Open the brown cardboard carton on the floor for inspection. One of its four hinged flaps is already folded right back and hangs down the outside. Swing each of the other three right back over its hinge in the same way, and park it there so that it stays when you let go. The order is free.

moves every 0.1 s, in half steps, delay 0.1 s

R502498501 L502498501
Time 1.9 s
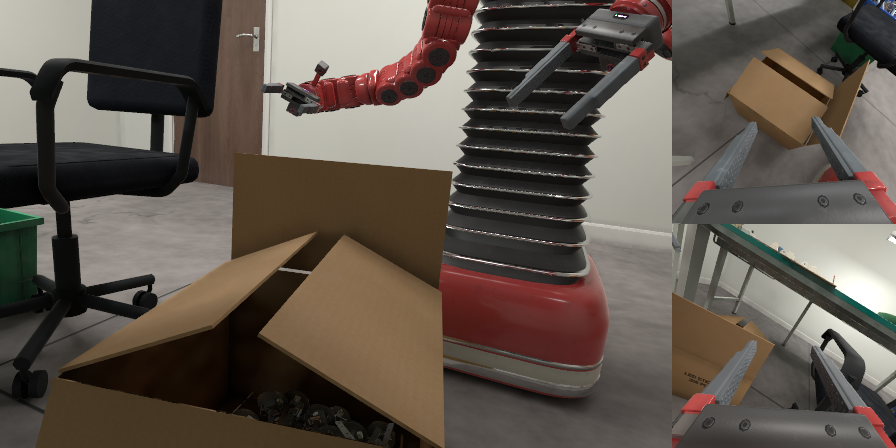C513 R470493498477507403411459518080e534478561 L559495393432573492461473588080e645457425

R502502501 L502502501
R502510501e500514500 L502512501e500514500
R500526500e500528500 L500526500e500528500
R500542500e500544500 L500542500e500544500
R500554500e498552499 L500554500e499554502
R502562501e498558496 L502562501e500560503
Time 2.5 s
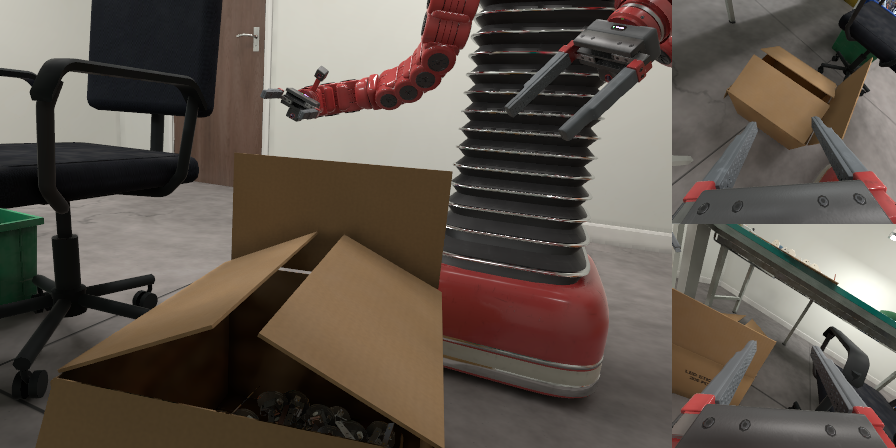C513 R470498498477507403411459518080e534484561 L559501393432573492460473588080e645463425

R502560501e500556497 L502560501e500558503
R502554501e498554499 L502554501e502554501
R500550500e500552500 L502550501e500552500
R500550500e500552500 L502550501e500552500
R500550500e500552500 L502550501e500552500
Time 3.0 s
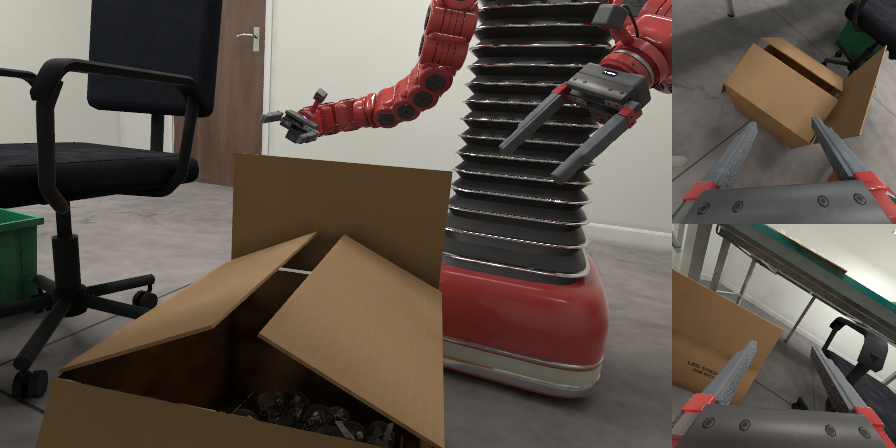C513 R470511498477507403411459518080e534496560 L559514393432573492460473588080e645475425

R502548501e500552500 L500550500e500552500
R502548501e502552501 L500548500e500550500
R502548501e500552500 L500548500e500552500
R500550500e500552500 L502548501e500552500
R500550500e500552500 L502550501e500552500
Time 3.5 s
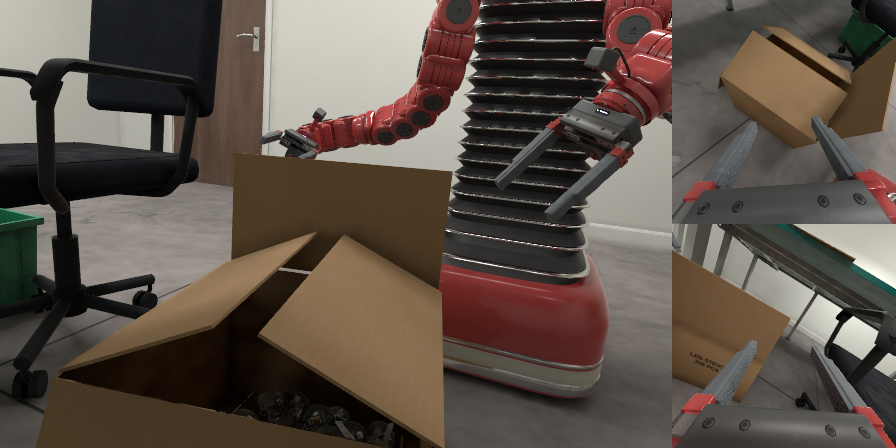C513 R470522498477507403411459518080e534507560 L559525393432573492460473588080e645486425

R500548500e500552500 L502548501e501550498
R502538501e502548504 L500538500e500546497
R502524501e502534504 L500524500e500534497
hold
hold
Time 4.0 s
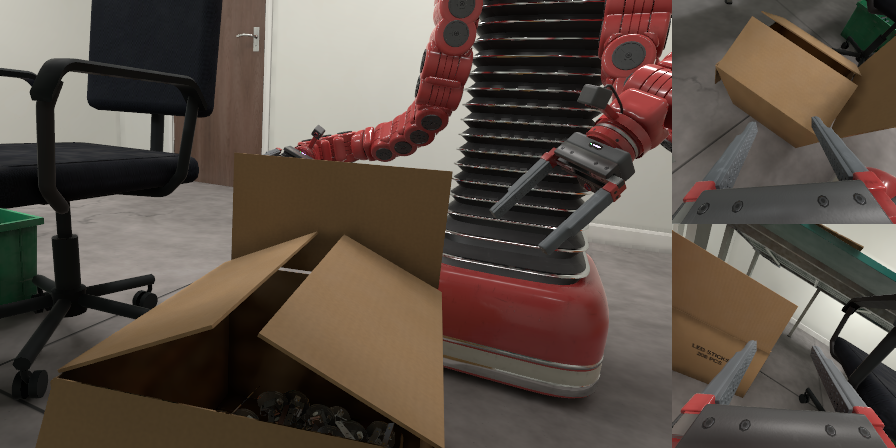C513 R470531498477507403411459518080e534516561 L559533393433573492460473588080e645495425

hold
hold
hold
R506486477508498496460 L502498501500500500460
R512470453516494493460 L502498501500500500460
R520450424526490487460 L502498501500500500460
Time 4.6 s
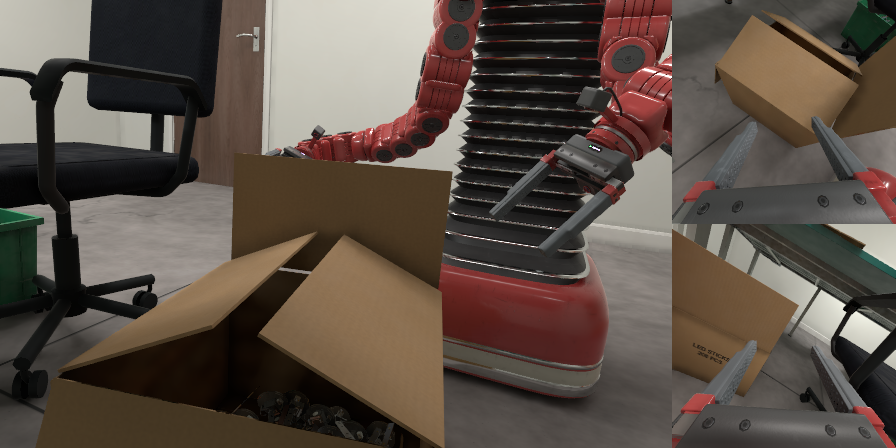C513 R471529495478511403410460516080e535514561 L559533393433573492460473588078e645495425

R523438408530490485500 L500500500500500500460
R526430398534488484460e467420496 L500500500500500500460
R529428395534488484460e449424484 L500498500500500500460
R530432396535488482463e430432469 L502498501500500500465
R527436396537488483500e416438455
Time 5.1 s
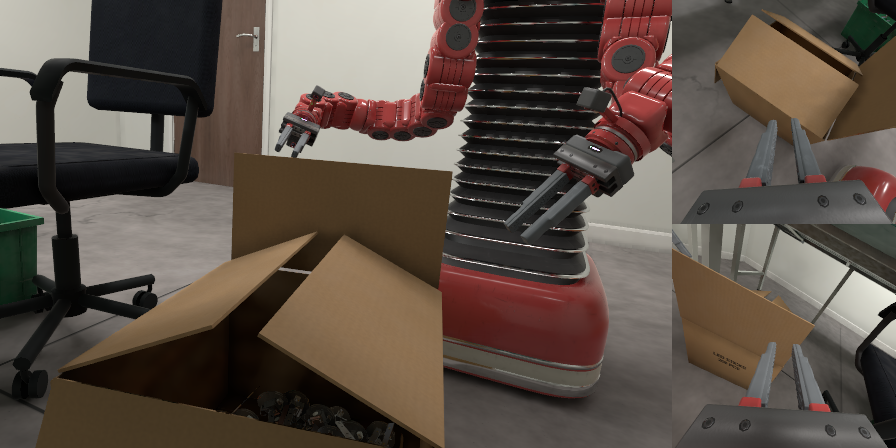C513 R476516474490538408405469498008e527497560 L559534393433573492460473588006e645495425

R526446395537488483500e399444437
R526458392537488483500e388440419
R524476391538488482500e387446398
R527492390538488482500e393452378
R526508395537488483500e411460369
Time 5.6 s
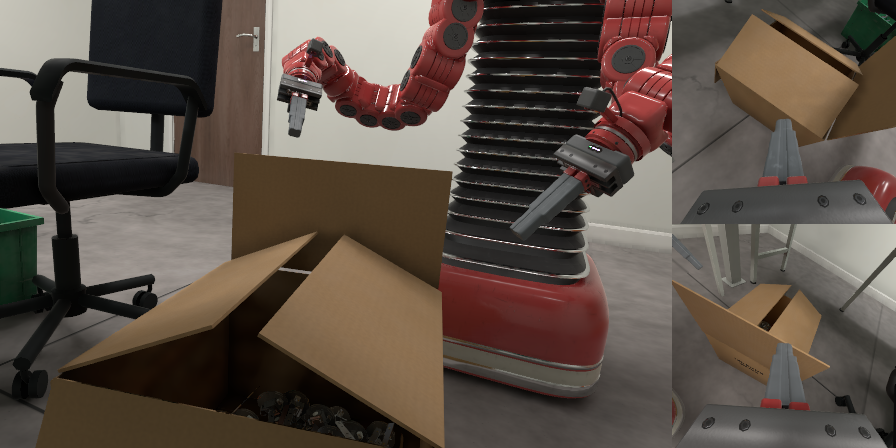C513 R482509450505563422403485482000e504485542 L559534393433574492460473588000e645495425

R525514402534488484500
R524516416528490487500
R519512435524494489500
R511506460
hold
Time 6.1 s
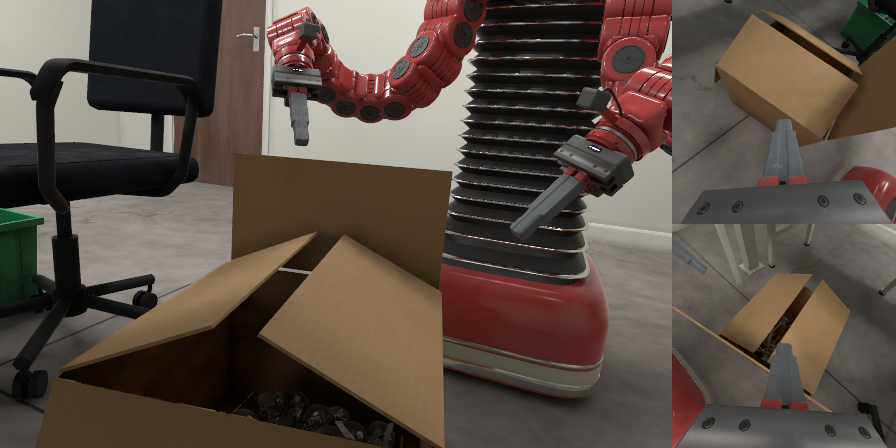C513 R486512433517576437403500474000e493480518 L559534393433574492460473588000e645495425

R501500496502500501500
hold
R500498500
hold
L500498500
R500496503
R500494503 L500496500
hold
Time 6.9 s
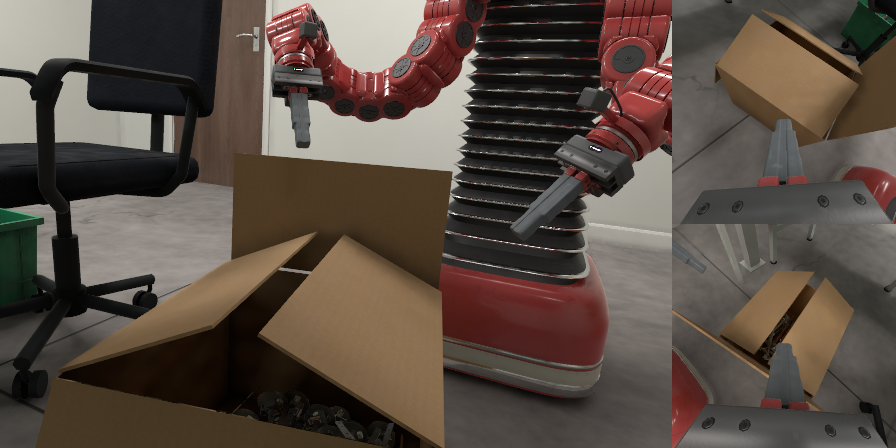C513 R486512433516577438403500474000e493479517 L559534393433573492460473588000e645495425

hold
hold
R500516497
R499538494
R499560494
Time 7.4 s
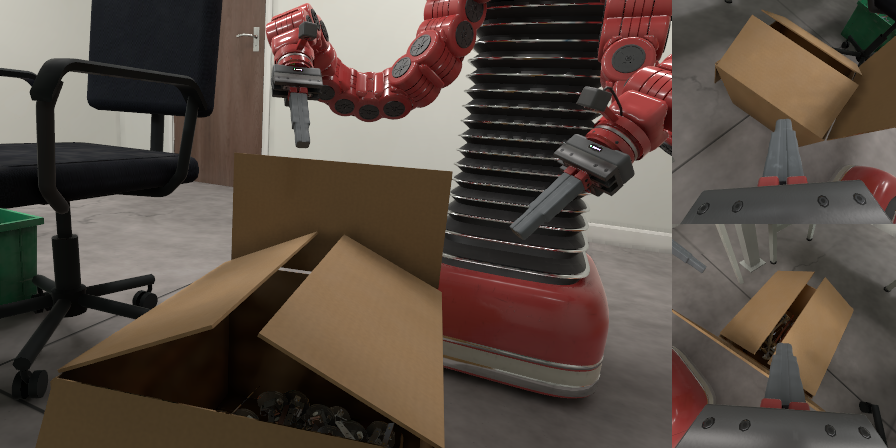C513 R486514432517576438403500474000e493481517 L559533393433573492460473588000e645495425

R502570504
R508564532500500500500
R513550560500500500500
R519538585
R523536599
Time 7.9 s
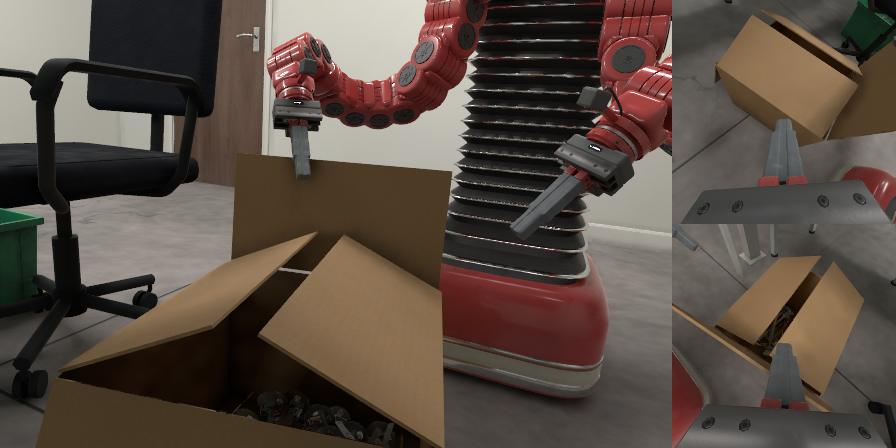C513 R488527440517577438403500474000e499488524 L559533393433573492460473588000e645495425

R524544607
R526556608e563542582
R525572603
R521584594
R520598580
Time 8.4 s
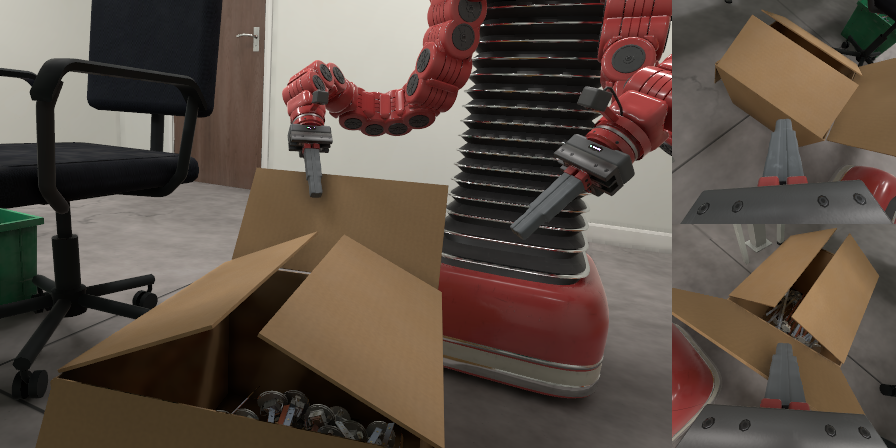C513 R493540462517576438403500474000e513497542 L559533393433573492460473588000e645495424

R514610568
R512620546
R506626525
R500628500
R494626479
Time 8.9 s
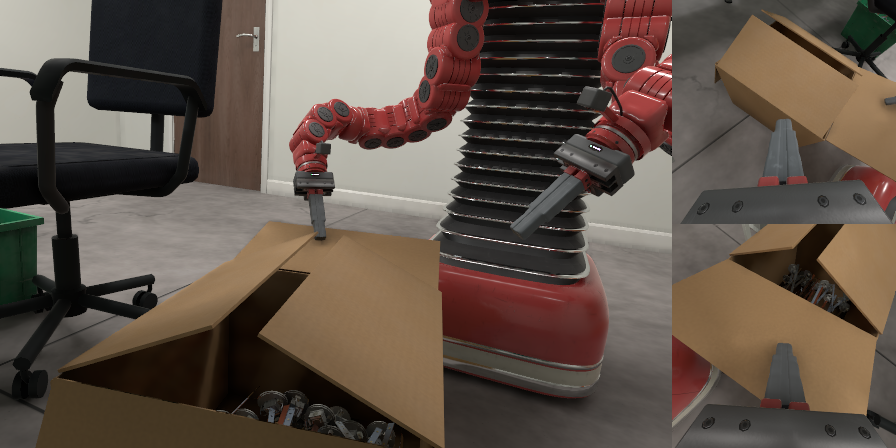C513 R495566471518576437403501474000e522509544 L559533393433573492460473588000e645495424

R490618456
R485610436
R480594417
R480578410 L499500504499500502500
R479556414 L482506522498500506500
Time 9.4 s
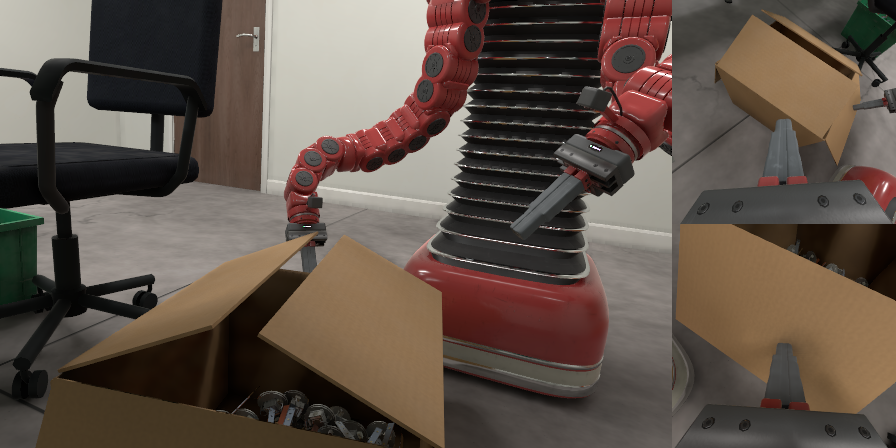C513 R492590458518576438404501473000e518521527 L559534393433573492460473588000e645495425

R483534432 L464514545496498512500
R491502472500502503500 L442524572493496515500
R497466507499502502500 L430530587491494518500
R499434533494502501500 L422532596489492517500e477540561
R500414538493502499500e506470566 L420534600490490515500e463550565
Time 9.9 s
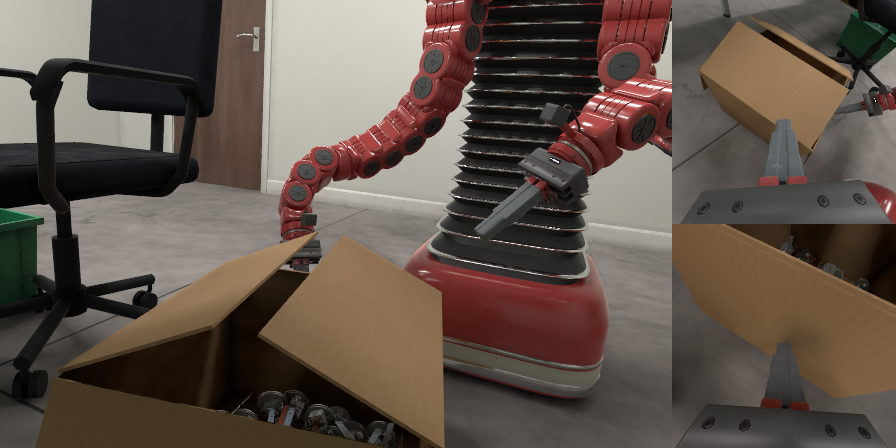C513 R490590453517576437403500474000e517521523 L547539406426566486460474588000e644500434

R499398530491502498500 L418534598491486511500e445560571
R497390516493500497500 L416532594491484508500e432566578
R491392495491500495500 L424534585493482502500e422568586
R487402482493500497500 L431534573494480501500e421554575
R487418474493500497500 L449534559495480496500e436512525
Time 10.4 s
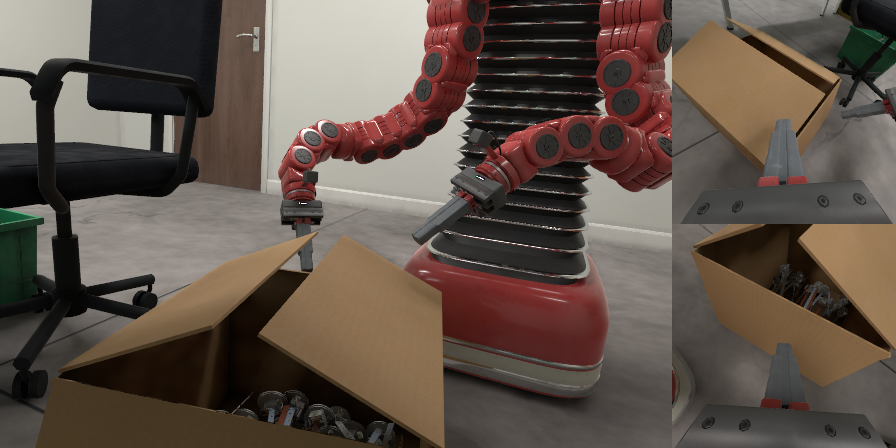C513 R489569456517573433403500475000e516513532 L530547426426561474451477584000e629513450

R489438476 L464526545497482495500e450462470
R491454480496502499500 L473514530495486496500e448434443
R495464483 L474506520497486497500e442432453
R494466485497500500500 L475506518497486497500e438450478
R494468485 L474506520500486497500e437470498
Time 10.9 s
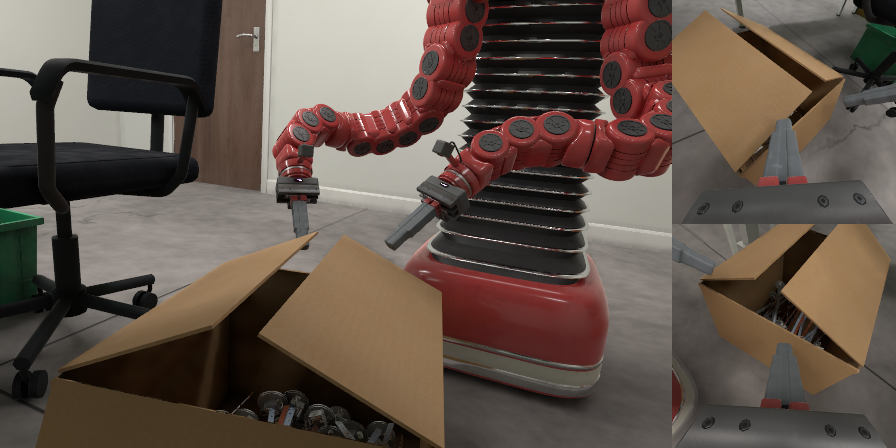C513 R487559451517571431403500476000e513509531 L523551433431562463441481579000e618504444

R493462484496500499500 L471510526498484496500e429480515
R494456482 L469514529497480495500e422486530
R494462485 L476512524497482495500e435492530
R498476490
hold
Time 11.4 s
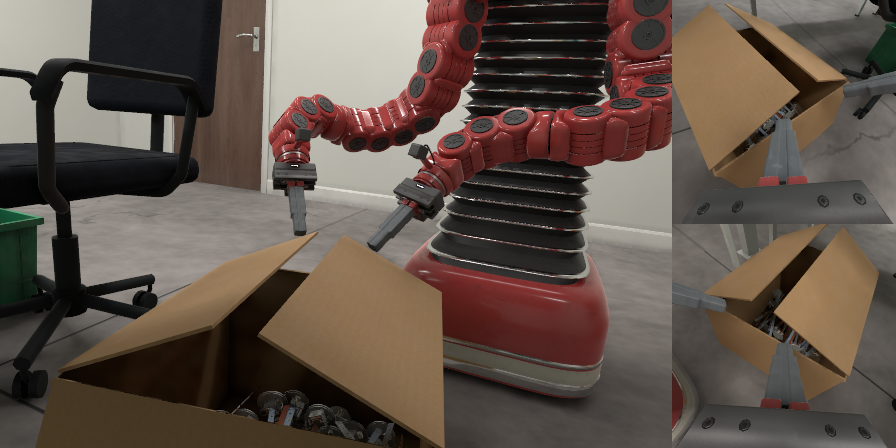C513 R486552448517570430403500476000e510507530 L517554438437563455432484572000e604501448

hold
hold
R503510487 L489510491502500501500
R507524472 L477522481502498501500
R512538453 L463536470503498503500
R513546446 L456540465
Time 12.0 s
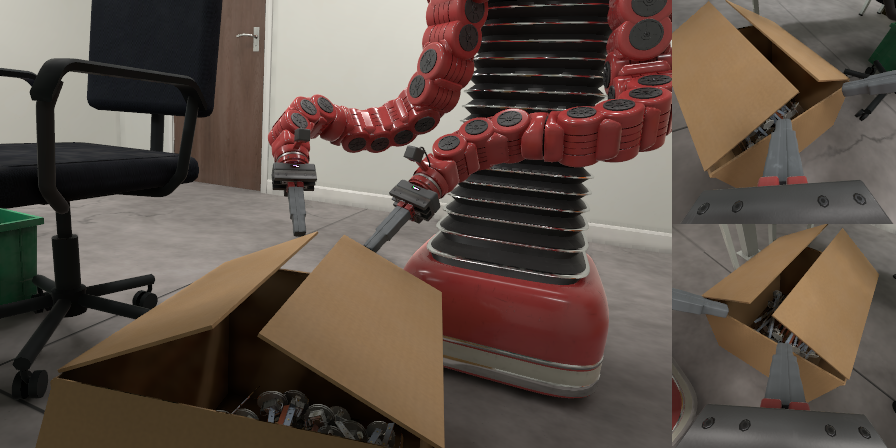C513 R486554445517569430403501476000e510509526 L514557436438564455431483571000e602503449

R515548443499500502500 L452544464
R514550444 L452544467
R515548450 L454540471
R512540453 L460530473
R505516463 L476502476499500502500e476492504
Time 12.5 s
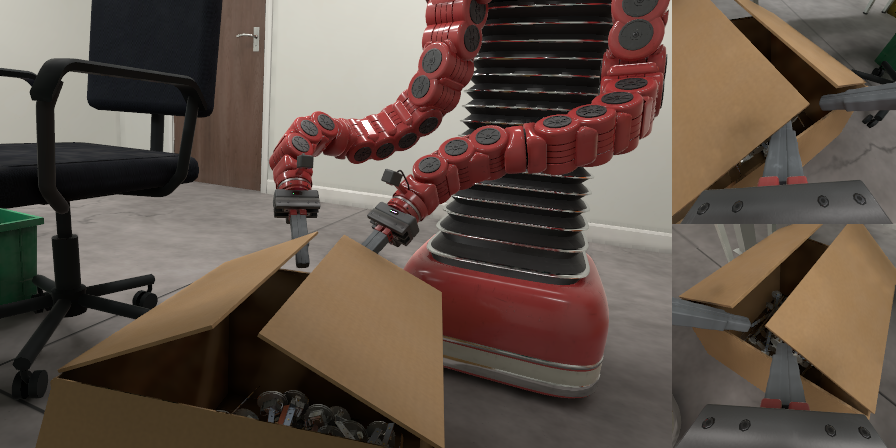C513 R489565433518569430403501476000e512514516 L504566428437564455431482570000e593507452

R494486472 L493466484
R484452487 L515434484499498502500e518460465
R473426499500502500500 L533418488500498500500e535462459
R457414509500510500500 L557416484500494497500e553470460
R440412513502520501500 L575420481499488494500e558482470
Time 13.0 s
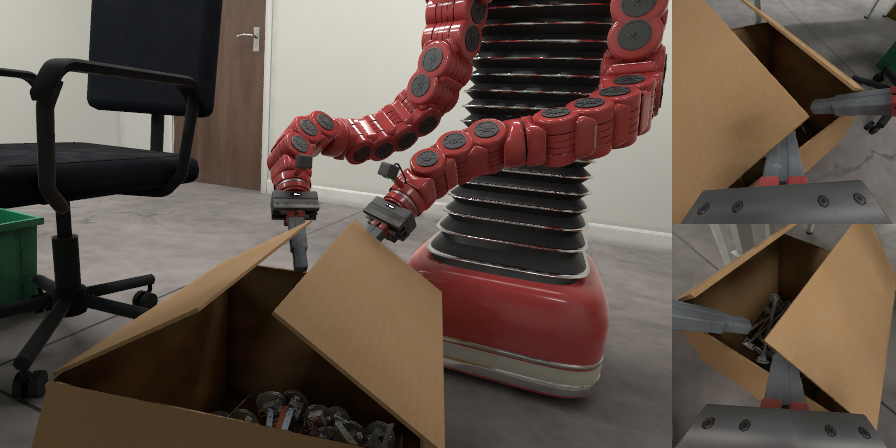C513 R486559429517569430403500477000e508510514 L506558425438563454431482570000e597500447

R429420515504530501500 L594428476499482492500e563496482
R422430517506538499500 L607434473500476490500e564500490
R415442519506544499500 L619442467502472488500e564492490
R410448520504546501500 L626452465502470488500
R401460520504546501500 L633466463500470487500
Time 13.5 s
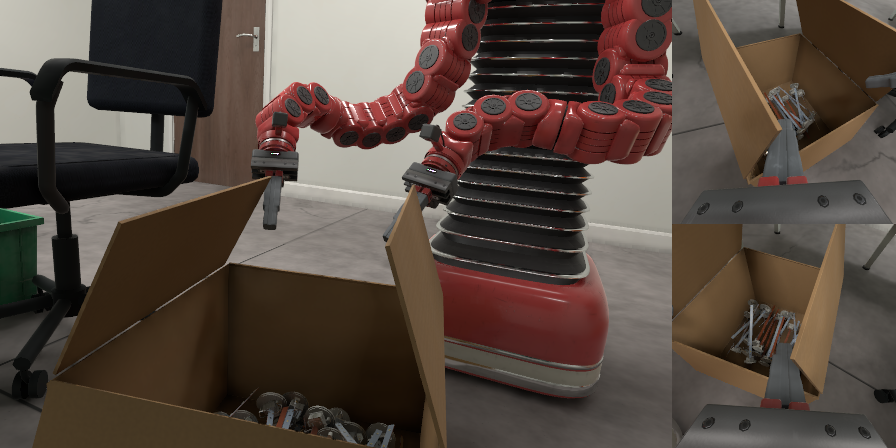C513 R471544433499571430400501502000e503502518 L527544420449567446420486558000e611499443

R397468522504544501500 L634480464500474487500
R408482521504536501500 L615496469500482490500
R424492518503526500500 L590510478503494493500
R437498514503520500500 L569518484503502493500e565514506
R440500513502516501500 L560520487505504494500e562544532
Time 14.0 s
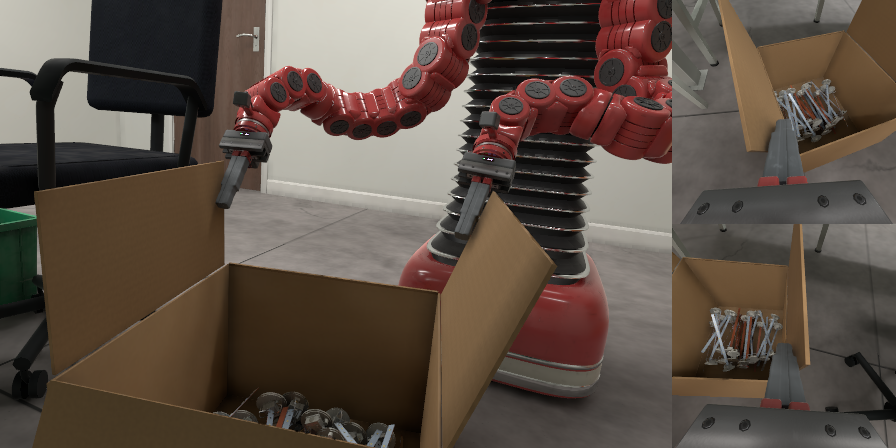C513 R451540437481573435404501528000e498497516 L551542414462571441412492547000e626497442

R428512516502514501500 L564534485505510494500e576546536
R407530523499510502500 L578556480506516492500e595528525
R400556525497508503500 L583586480509524489500e599514511
R406580524497508503500 L572606481510528488500e584510498
R432602520497508503500 L548622485508528486500e550518489
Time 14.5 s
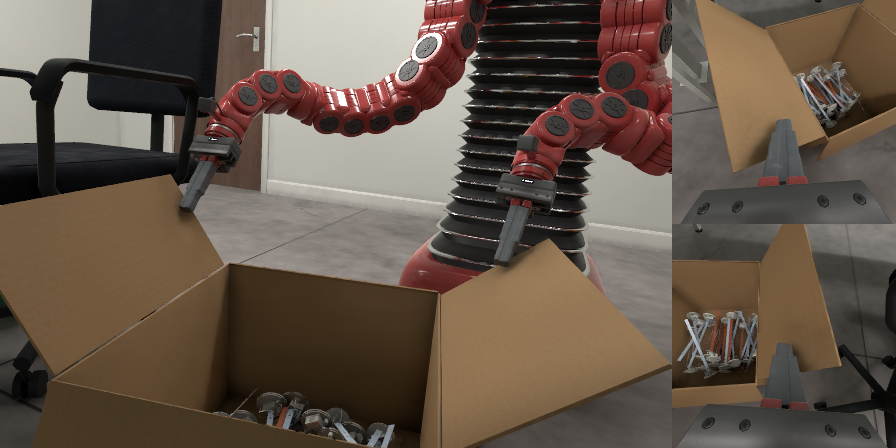C513 R433546440476573436407501536000e491498509 L566554410460576449417495556000e644504447

R460618514497508503500 L526632487508528486500e516528477
R498628509497506503500 L495630493506526487500e482538475
R527626501498508506500 L469624500504524488500e452546474
R555618496 L442610508503518490500e426550484
R577608488499506504500 L423592515503514493500
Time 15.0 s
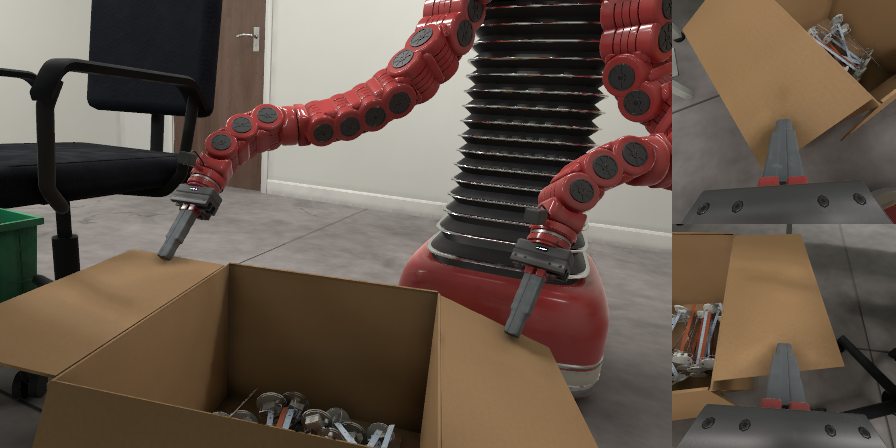C513 R429572442472571435408501540000e494509503 L568582408459582461429499571000e641512442

R578584483497504503500 L420570520502510494500
R574564485 L428552522e418528509
R544528500 L462522518e456508500
R515498517500500500540 L500488513500502500540
R487468538500502500540 L541458513500500500540
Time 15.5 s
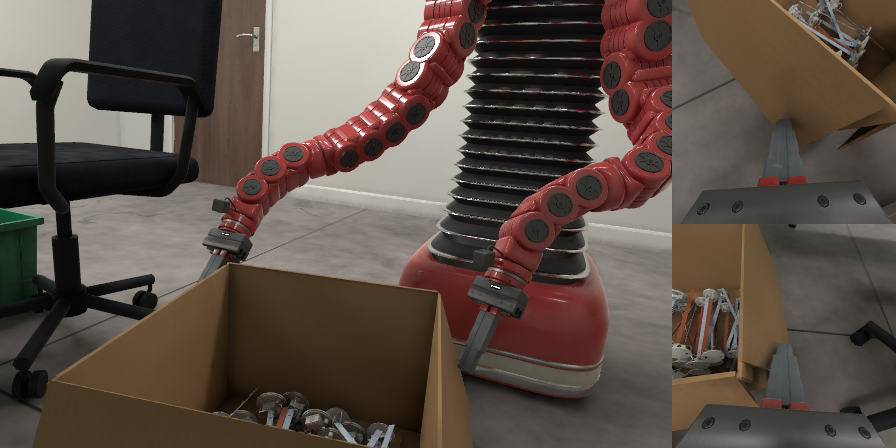C513 R442587440470570435409500542000e504518505 L554594411460584464434500575000e628517443

R477444551500500500540 L559436517500500500540
R471430551500500500540 L559424529499498502540
R468424543500500500540 L559422538497496503540e572462519
R458420530499500502540 L553418543495492506540e568474540
R455418518498500499540 L547416543494488508500e563482553
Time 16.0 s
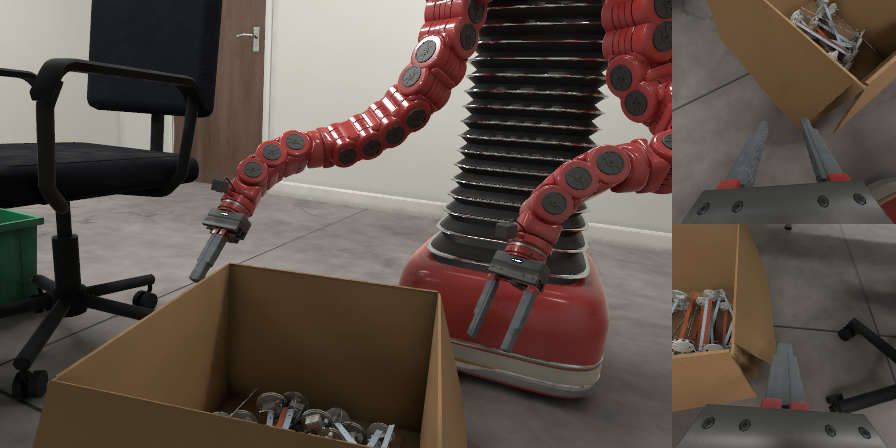C513 R437575450469570436410499543004e501513514 L566580416459583463433500574062e643508444

R457426512498500499540 L540422540491486508500e551482551
R462434508500500500540 L533432532491486508500e539486547
R474454507500500500540 L522452523494490508500
L514474511
hold
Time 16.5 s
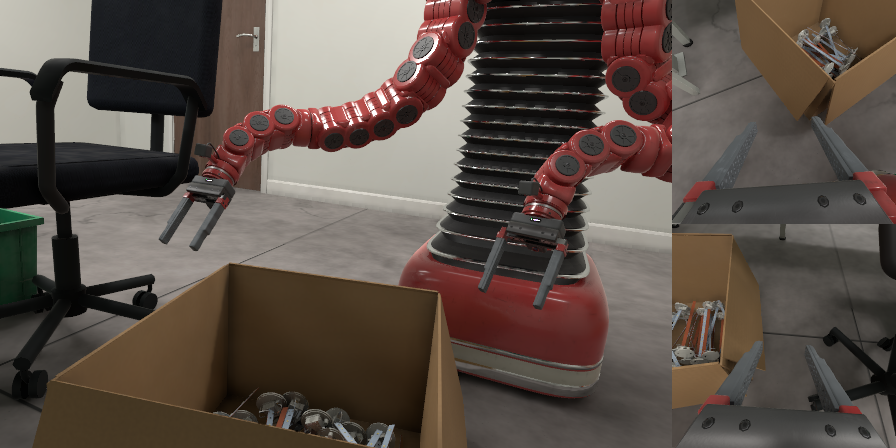C513 R429561452469570435410500543076e495506515 L574566424459579455427501568080e652506454

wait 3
R500496500
hold
R501496498
R501496498
hold
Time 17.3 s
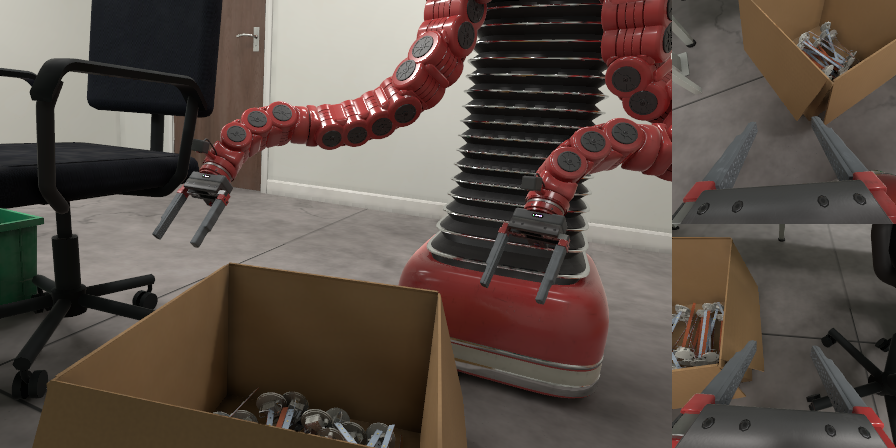C513 R429561452469570435410500543080e495506515 L574566424458579454426500568080e652506454

hold
hold
hold
hold
hold
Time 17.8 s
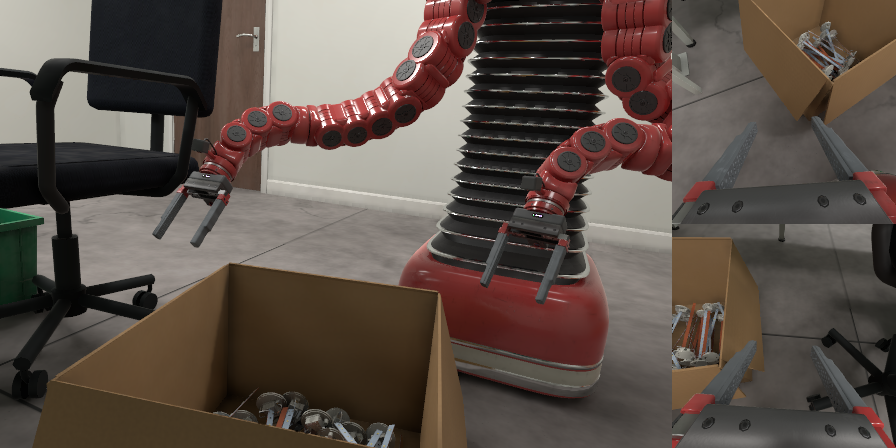C513 R429561452469570435410500543080e495506515 L574566424458579454426500568080e652506454

hold
hold
hold
hold
hold
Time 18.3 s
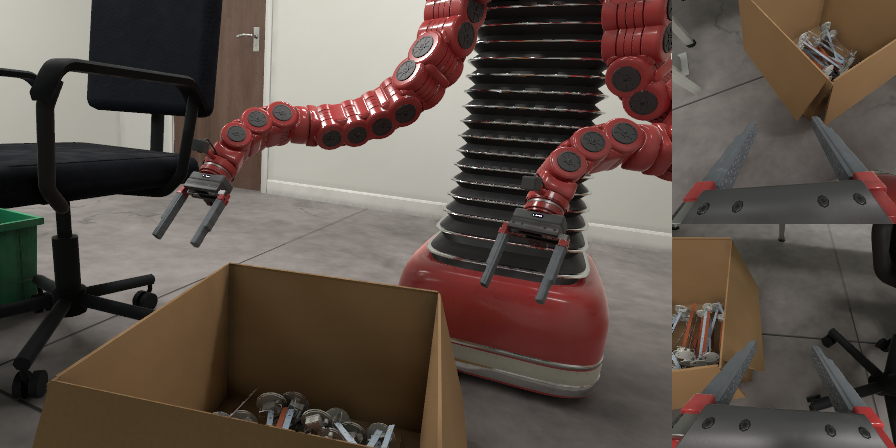C513 R429561452469570435410500543080e495506515 L574566424458579454426500568080e652506454

done
